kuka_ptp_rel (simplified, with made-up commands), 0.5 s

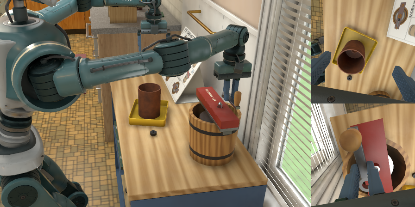R joints 102 27 -107 52 -76 89 -52, 614 -257 269, 0 -3 -100, -96 27 0, 15. L joints 107 32 -108 64 -73 88 -83, 584 244 290, 0 0 -100, 92 -39 0, 110. Torso joints 413. Base. Camera -91 -1069 786, 41 79 -46, 89 -46 1

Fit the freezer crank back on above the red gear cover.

R: PTP_REL {A1 -0.51, A2 3.57, A3 -2.64, A4 8.24, A5 -0.02, A6 -4.38, A7 4.02}
R: GRIP(0.0)
L: PTP_REL {A1 -0.12, A2 -0.14, A3 -0.01, A4 -0.31, A5 0.01, A6 0.00, A7 -0.16}
